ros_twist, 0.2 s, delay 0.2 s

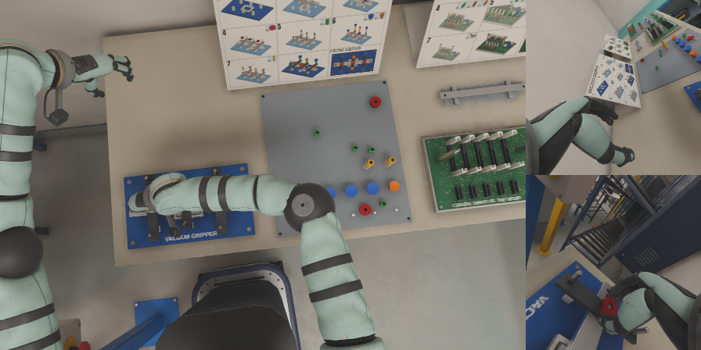R 439 140 62, 0 -2 -100, 18 98 -2, 23, tips 12 22 104, 20 57 105, 5 57 105. L 662 122 296, 0 0 -100, -49 87 0, 50, tips 13 -8 105, 20 -71 106, 5 -71 106. Base. Camera 308 -125 1042, 17 -2 -99, -15 -99 0

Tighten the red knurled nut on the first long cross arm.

right_twist: {linear: {x: -0.002, y: 0.001, z: 0.000}, angular: {x: 0.00, y: 0.00, z: -1.88}}
right_gripper: {position: 0.008}
right_thumb: {thumb_x: 0.000, thumb_y: 0.000, thumb_z: 0.000}
right_index: {index_x: 0.000, index_y: 0.000, index_z: 0.000}
right_middle: {middle_x: 0.000, middle_y: 0.000, middle_z: 0.000}
left_twist: {linear: {x: 0.001, y: -0.003, z: 0.000}, angular: {x: 0.00, y: 0.00, z: 0.00}}
left_gripper: {position: 0.050}
left_thumb: {thumb_x: 0.000, thumb_y: 0.000, thumb_z: 0.000}
left_index: {index_x: 0.000, index_y: 0.000, index_z: 0.000}
left_middle: {middle_x: 0.000, middle_y: 0.000, middle_z: 0.000}
cmd_vel: {linear: {x: 0.000, y: 0.000}, angular: {z: 0.00}}
